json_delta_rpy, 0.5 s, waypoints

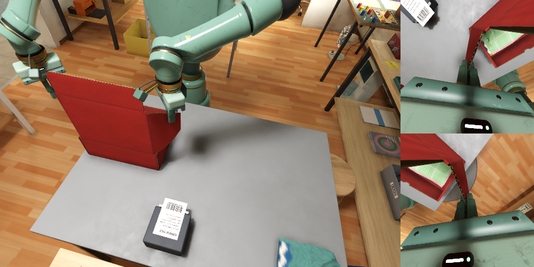R 564 -249 277, 1 -1 -100, 86 -51 1, 3. L 511 136 278, 1 0 -100, -69 -72 -1, 3. Base. Camera 917 349 784, -60 -17 -79, -35 94 6

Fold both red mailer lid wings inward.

{"right": {"position": {"x": -17.1, "y": 15.3, "z": 0.7}, "rotation": {"roll": 0.0, "pitch": 0.2, "yaw": -18.0}, "grip": 0.04}, "left": {"position": {"x": -12.5, "y": -19.3, "z": 0.5}, "rotation": {"roll": -0.2, "pitch": 0.3, "yaw": 18.2}, "grip": 0.04}, "base": {"forward": 0.0, "left": -0.2, "turn_left": 0.0}}
